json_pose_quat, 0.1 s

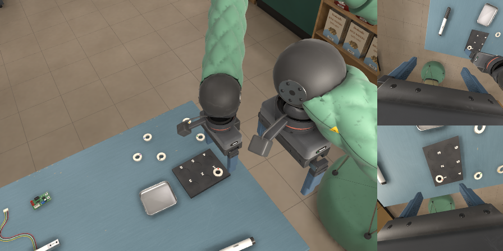R 794 -159 946, 0 0 -100, 0 -100 0, 90. L 777 24 1134, 0 0 -100, 0 -100 0, 110. Camera 1047 239 1644, -25 -58 -78, -87 48 -7
{"right": {"position": [0.794, -0.159, 0.946], "rotation": [0.001, -1.000, 0.001, 0.001], "gripper": 0.090}, "left": {"position": [0.777, 0.024, 1.134], "rotation": [0.001, -1.000, 0.000, 0.001], "gripper": 0.110}}

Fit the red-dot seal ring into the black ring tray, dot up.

{"right": {"position": [0.788, -0.158, 0.965], "rotation": [0.001, -1.000, 0.000, 0.002], "gripper": 0.110}}
